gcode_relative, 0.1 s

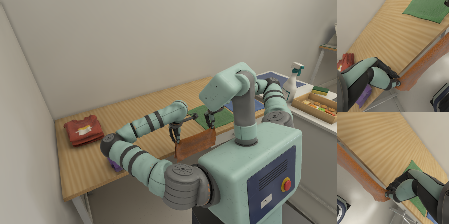R 408 -175 890, -31 2 -95, 95 -7 -31, 0, tips 14 31 105, 18 43 106, 6 41 104. L 423 34 891, -31 2 -95, -95 7 31, 0, tips 12 -30 105, 18 -41 105, 3 -39 104. Base. Camera -162 439 1523, 71 -44 -55, -55 -83 -4

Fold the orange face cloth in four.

T1 G91 G1 X-0.6 Y-0.2 Z-9.4
T2 G91 G1 X-0.5 Y0.1 Z-9.4
